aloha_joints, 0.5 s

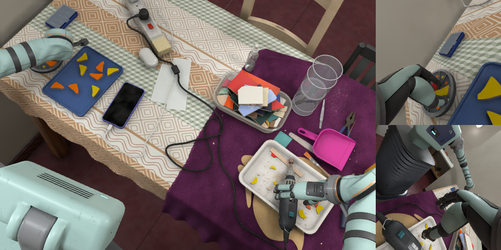R joints 101 69 -96 68 -61 103 40, 550 -275 171, 1 12 -99, -45 89 11, 61, tips 12 3 105, 18 76 105, 3 76 105. L joints 41 78 -38 87 75 -102 133, 512 566 26, 0 2 -100, -17 -99 -2, 14, tips 13 -21 104, 13 -58 105, 5 -36 62. Torso joints 170. Base. Camera 126 -202 1155, 38 23 -90, 63 -77 7
[0.714, 1.369, -0.658, 1.514, 1.308, -1.782, 2.327, 0.17, 0.013, -0.021, 0.104, 0.013, -0.058, 0.105, 0.005, -0.036, 0.062, 1.770, 1.210, -1.672, 1.181, -1.066, 1.806, 0.700, 0.75, 0.012, 0.003, 0.105, 0.018, 0.076, 0.105, 0.003, 0.076, 0.105, 0.170, 0.000, 0.000, 0.000]

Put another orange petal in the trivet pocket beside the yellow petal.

[0.756, 1.428, -0.673, 1.547, 1.382, -1.818, 2.334, 0.17, 0.013, -0.020, 0.104, 0.013, -0.058, 0.105, 0.005, -0.037, 0.062, 1.770, 1.210, -1.672, 1.181, -1.066, 1.806, 0.700, 0.76, 0.012, 0.002, 0.105, 0.018, 0.077, 0.105, 0.004, 0.076, 0.105, 0.170, 0.000, 0.000, 0.000]
